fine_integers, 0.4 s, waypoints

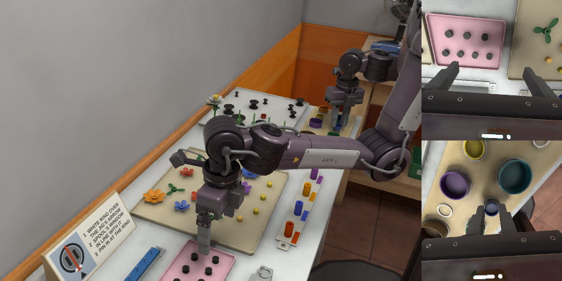R 257 -204 48, 0 0 -100, -78 -62 0, 24. L 380 481 91, 0 0 -100, 0 -100 0, 110. Base. Camera 149 1059 662, 35 -79 -51, -90 -43 5
25713,-20415,4802,-28248,13673,5,2396,37976,48142,9146,31399,0,-32,11000,0,0,0

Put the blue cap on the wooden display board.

25694,-20438,4469,-28244,13686,3,2054,37963,48162,9139,31407,1,-17,11000,1,1,-1
